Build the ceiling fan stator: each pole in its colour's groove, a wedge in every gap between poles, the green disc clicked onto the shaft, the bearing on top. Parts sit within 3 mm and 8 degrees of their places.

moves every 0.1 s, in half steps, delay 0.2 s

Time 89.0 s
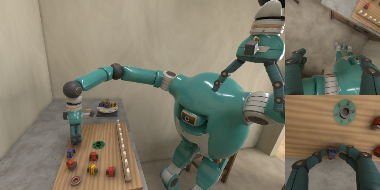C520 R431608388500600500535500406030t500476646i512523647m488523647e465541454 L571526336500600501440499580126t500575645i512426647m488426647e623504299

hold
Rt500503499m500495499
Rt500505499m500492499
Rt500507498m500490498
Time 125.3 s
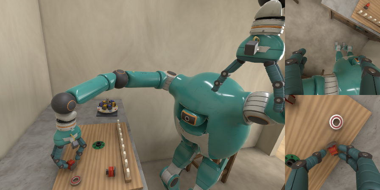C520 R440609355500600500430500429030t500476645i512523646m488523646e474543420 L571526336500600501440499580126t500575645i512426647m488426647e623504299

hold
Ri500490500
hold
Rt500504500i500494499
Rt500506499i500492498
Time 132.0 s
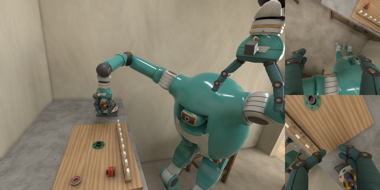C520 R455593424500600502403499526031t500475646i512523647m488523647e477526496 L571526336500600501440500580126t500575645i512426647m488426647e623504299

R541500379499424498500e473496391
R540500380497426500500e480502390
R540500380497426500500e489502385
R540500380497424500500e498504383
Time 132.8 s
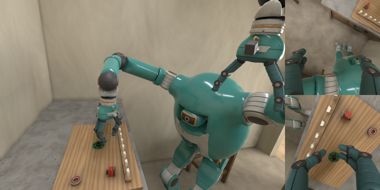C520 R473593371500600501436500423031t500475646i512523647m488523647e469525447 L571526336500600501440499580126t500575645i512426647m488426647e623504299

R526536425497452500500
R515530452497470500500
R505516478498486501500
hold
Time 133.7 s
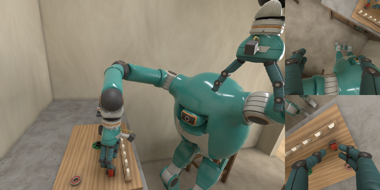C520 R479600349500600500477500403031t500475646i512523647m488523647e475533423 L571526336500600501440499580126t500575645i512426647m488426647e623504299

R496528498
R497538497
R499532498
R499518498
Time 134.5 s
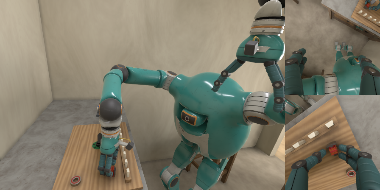C520 R479609349500600500477500403031t500475646i512523647m488523647e474537422 L571526336500600501440499580126t500575645i512426647m488426647e623504299

Rt500511500i500488500
hold
Rt500509500
Ri500495499
Rt500503499i500494498
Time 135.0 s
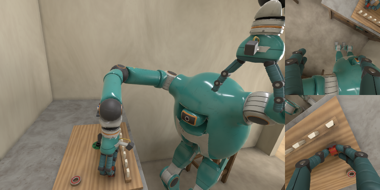C520 R479609349500600500477500403020t500482646i512516647m488523647e474537422 L571526336500600501440499580126t500575645i512426647m488426647e623504299

Rt500505499i500491497
Rt500506498i500488496
Rt500507497i500487494
Rt500508497i500485494
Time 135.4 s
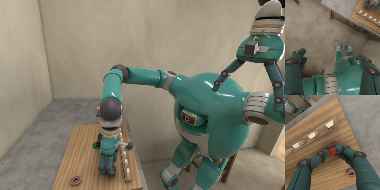C520 R479609349500600500477500403017t500485646i512514647m488523647e474537422 L571526336500600501440499580126t500575645i512426647m488426647e623504299

Rt500509496i500484493
hold
hold
R500490500
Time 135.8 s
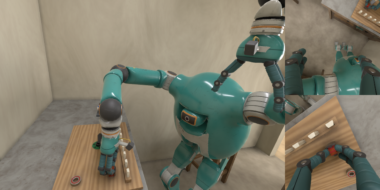C520 R479609349500600500477500403016t500485646i512512647m488523647e474537422 L571526336500600501440499580126t500575645i512426647m488426647e623504299

R500474503
R497446513500502500500e500462516
R494424531500504500500
R487422567500508500500
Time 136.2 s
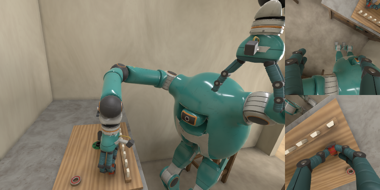C520 R479605349500600500477500403016t500485646i512513647m488523647e474536422 L571526336500600501440499580126t500575645i512426647m488426647e623504299

R482436599499512498500
R479462617502514499500
R477486621502516499500e482482618
R477498624502516499500e490490624
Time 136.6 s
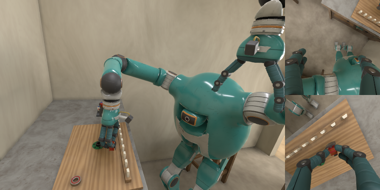C520 R476590366500600499470499404016t500485646i512513647m488523647e471527437 L571526336500600501440499580126t500575645i512426647m488426647e623505299

R478500626502514499500e499494627
R478502626502514499500e508502625
R477498624500516500500e519502626
R475500625500516500500e530506623
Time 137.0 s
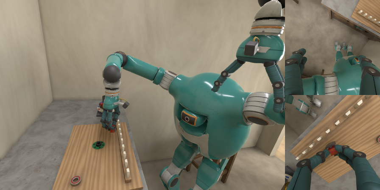C520 R471589393500600499460500408016t500485646i512512647m488523647e468524464 L571526336500600501440499580126t500575645i512426647m488426647e623505299

R477500624502514499500e539510618
R478500626502514499500e550510616
R477500624502516499500
R477500624503516500500
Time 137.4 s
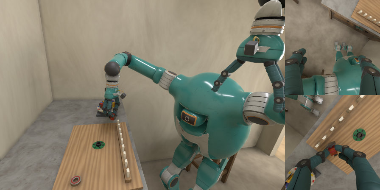C520 R466589420500600499450499414016t500485646i512513647m488523647e475525491 L571526336500600501440499580126t500575645i512426647m488426647e623504299

R478500626503514500500
R478500626500514500500
R478502623500516500500
R478504619500514500500e572520560
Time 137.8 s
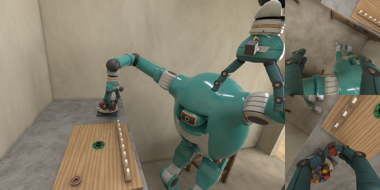C520 R462589448500600500440500420016t500485646i512512647m488523647e489528514 L571526336500600501440499580126t500575645i512426647m488426647e623504299

R479508607502512499500e565516548
R485514577501510502500e543510527
R492514545503506500500
R495508519
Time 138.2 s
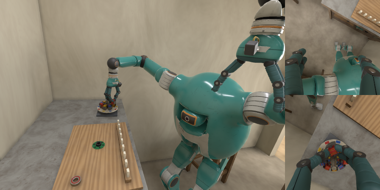C520 R458590470501600499433500426016t500485646i512512647m488523647e505532527 L571526336500600501440499580126t500575645i512426647m488426647e623504299

hold
hold
hold
R500500500501502502500
R500500500503504503500
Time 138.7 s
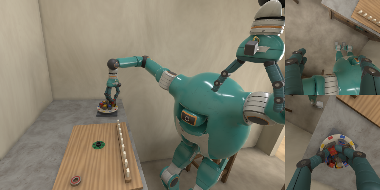C520 R457592476501600500431500428016t500485646i512512647m488523647e508532529 L571526336500600501440499580126t500575645i512426647m488426647e623504299

R499502498503506503500
R499506498503506503500
R500514500
R500524500
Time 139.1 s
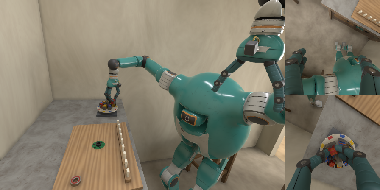C520 R457593476499600501429500429016t500485646i512512647m488523647e508532529 L571526336500600501440499580126t500575645i512426647m488426647e623504299

R500528500
R500528500500498500500
R500518500
R500510500500496500500
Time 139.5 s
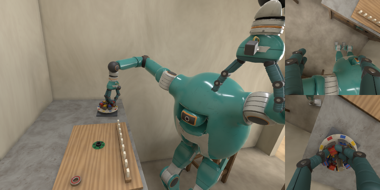C520 R456597476498600502428500430016t500485646i512513647m488523647e508532529 L571526336500600501440499580126t500575645i512426647m488426647e623504299

R500504500
hold
hold
Rt500501500i500499500
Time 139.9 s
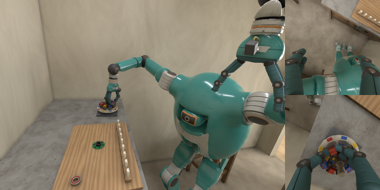C520 R456600476498600502430500429016t500485646i512512647m488523647e508531529 L571526336500600501440499580126t500575645i512426647m488426647e623504299

Rt500501500i500499500
Rt500499500i500501500m500502500
Rt500498499i500502499m500503500
Rt500496499i500503499m500505500
Rt500490499i500512499m500508500
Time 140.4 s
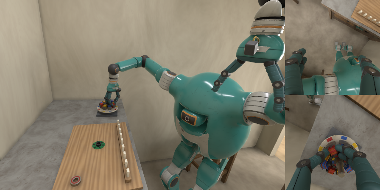C520 R456600476498600502430500429018t500484646i512514648m488523647e508531529 L571526336500600501440499580126t500575645i512426647m488426647e623504299

Rt500483500i500519500m500517500
Rt500477500i500529499m500528499
Rt500481500i500533499m500532498
Ri500534499m500532498
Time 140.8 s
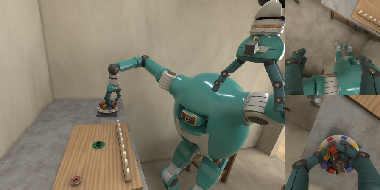C520 R457600476498600503430501429032t500474645i512519646m488529646e508531529 L571526336500600501440499580126t500575645i512426647m488426647e623504299

Ri500535499m500531497
Ri500536499m500531497
Ri500537498m500531496
Ri500538498m500530496
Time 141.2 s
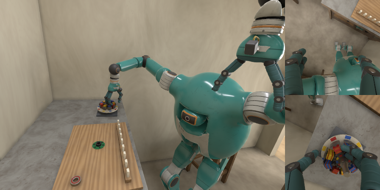C520 R458600478499600503429502429062t500456645i512529644m488541646e509531529 L571526337500600501440499580126t500575645i512426647m488426647e623504299

Ri500538497m500530495
Ri500538496
R483494483i500538496m500527495
R483486483i500538496m500526495
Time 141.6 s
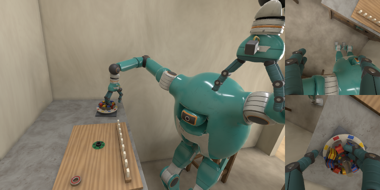C520 R458600478500600504429502430070t500456645i512536645m488549646e509531529 L571526337500600501440499580126t500575645i512426647m488426647e623504299

R485474481i500537495m500522495
R492470491i500516498m500507498
R493466503500506500500i500481503m500481503
R484470515500520500500i500473504m500474504
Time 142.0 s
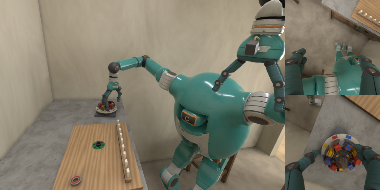C520 R456597476498600502430500429097t500456645i512568643m488572643e508531529 L571526336500600501440499580126t500575645i512426647m488426647e623504299

R466482525497540500500i500477503m500475503e496502498
R445494537496560498500e488504494
R442506542497566497500t500501500i500494501m500492501
R451516535499556498500t500501500
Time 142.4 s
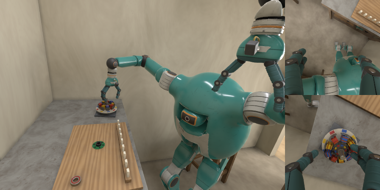C520 R453591479498600502420500441077t500456645i512549646m488551646e507531529 L571526336500600501440499580126t500575645i512426647m488426647e623504299

R468516524500538500500
R483508511500518500500
R495502504
hold
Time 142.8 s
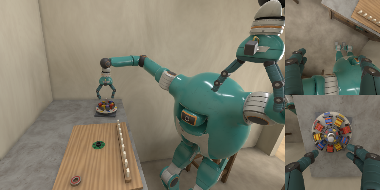C520 R442593486500600500403500478070t500456645i512543647m488543647e504531527 L571526336500600501440499580126t500575645i512426647m488426647e623504299

R500500500500500503500
R500500500
R500500500500500500500
R500502497
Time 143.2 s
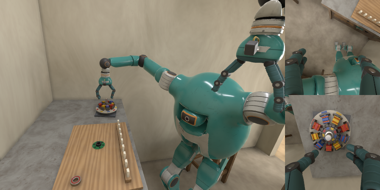C520 R441594487500600500402500480070t500456645i512543647m488543647e504531527 L571526336500600501440499580126t500575645i512426647m488426647e623504299

R499504496
R499510493
R500516490
R498518488
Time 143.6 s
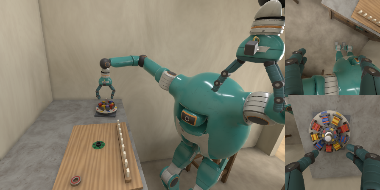C520 R441594486500600500402500480070t500456645i512543647m488543647e504531526 L571526336500600501440499580126t500575645i512426647m488426647e623504299

R498512491
R498508494
R497506497
R496508498
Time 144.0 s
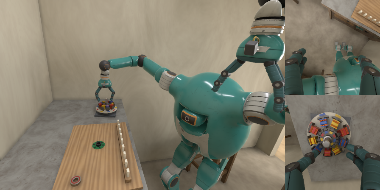C520 R441597484500600500402500480070t500456645i512543647m488543647e502530525 L571526336500600501440499580126t500575645i512426647m488426647e623504299

R495510497
R495508494
R496506495
hold
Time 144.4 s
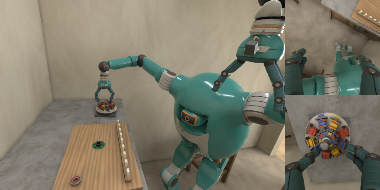C520 R440599483500600500402500480070t500456645i512543647m488543647e501530525 L571526336500600501440499580126t500575645i512426647m488426647e623504299

R500504500
R500492500
R500472500
R500450500
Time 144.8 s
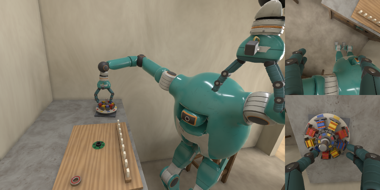C520 R440599483501600500402501480071t500455645i512543647m488543647e500530524 L571526336500600501440499580126t500575645i512426647m488426647e623504299

R500436500
R502440499
R502462499
R505482493
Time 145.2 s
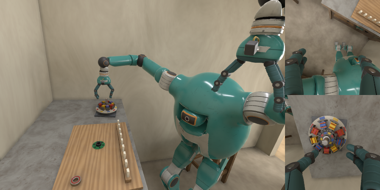C520 R440589483500600500402500480069t500456645i512543647m488543647e501530525 L571526336500600501440499580126t500575645i512426647m488426647e623504299

R513494484e498508501
R519500479
R521500478
R517500483
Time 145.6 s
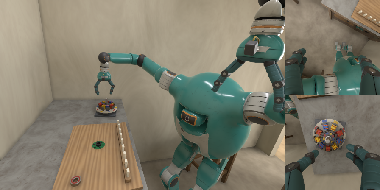C520 R441584481500600500402500480069t500456645i512543647m488543647e501530525 L571526336500600501440499580126t500575645i512426647m488426647e623504299

R511500491
R505500496
hold
hold
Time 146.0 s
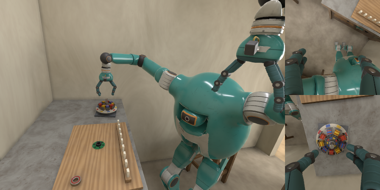C520 R445584478500600500402500480069t500456645i512543647m488543647e502531525 L571526336500600501440499580126t500575645i512426647m488426647e623504299

hold
R488500494
R472502487
R441506475
R418512466
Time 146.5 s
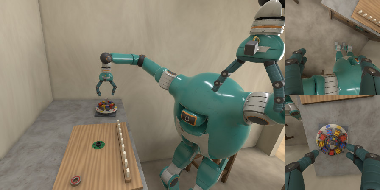C520 R444584477500600500402500480069t500456645i512543647m488543647e501530525 L571526336500600501440499580126t500575645i512426647m488426647e623504299

R421528466
R440544474
R466542486
R489528496
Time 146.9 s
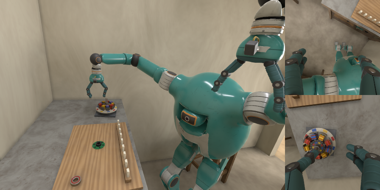C520 R430587471501600500402500480069t500456645i512543647m488543647e490529514 L571526336500600501440499580126t500575645i512426647m488426647e623504299

R500514500500500500500
hold
hold
hold
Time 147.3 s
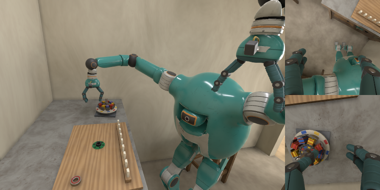C520 R425594469501600500402500480069t500456645i512543647m488543647e486530511 L571526336500600501440499580126t500575645i512426647m488426647e623504299

R500502500
R500506500
R500512500
R500514500
R500512500501498502500
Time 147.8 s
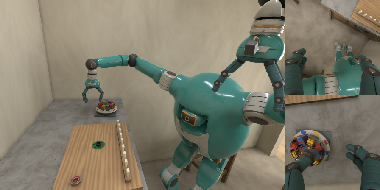C520 R425594469500600500402500480069t500456645i512543647m488543647e486530511 L571526336500600501440499580126t500575645i512426647m488426647e623504299

R500508500
R501506502
R503508503
R504510505
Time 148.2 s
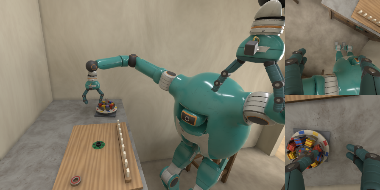C520 R425597469500600501402500479069t500456645i512543647m488543647e486530511 L571526336500600501440499580126t500575645i512426647m488426647e623504299

R507512505
R505514506t500498501
R504514505t500496501
hold
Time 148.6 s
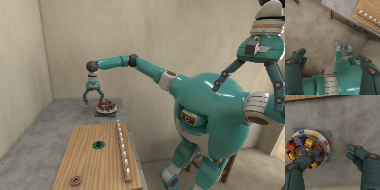C520 R426598469500600501402500479067t500459645i512543647m488543647e486530511 L571526336500600501440499580126t500575645i512426647m488426647e623504299

R501508504t500494501
R501490504t500493502
R501464502t500495501
R502440499t500499500
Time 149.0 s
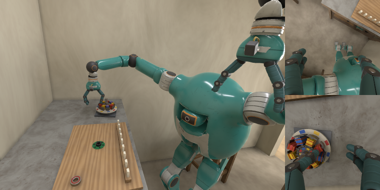C520 R426598470501600501402501479070t500456646i512543647m488543647e486530511 L571526336500600501440499580126t500575645i512426647m488426647e623504299

R502434499t500502499
R503450500t500503499
R511474507
R537488517
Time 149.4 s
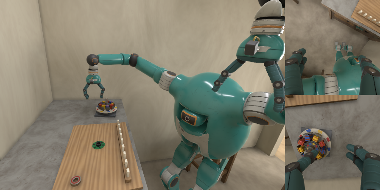C520 R427586470500600500402500479071t500454646i512543647m488543647e488529512 L571526336500600501440499580126t500575645i512426647m488426647e623504299

R563496527
R576500531e558508553
R571500527e553514547
R548500518
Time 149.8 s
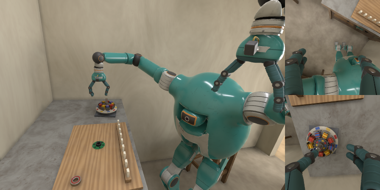C520 R436584474499600501402500479070t500456645i512543647m488543647e493529518 L571526336500600501440499580126t500575645i512426647m488426647e623504299

R523502510
hold
hold
hold
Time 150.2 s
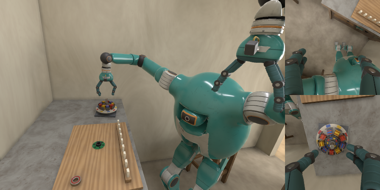C520 R445584478499600501402500479070t500456645i512543647m488543647e502531525 L571526336500600501440499580126t500575645i512426647m488426647e623504299

hold
R489500496
R471500490
R443508477499502498500
R418520466
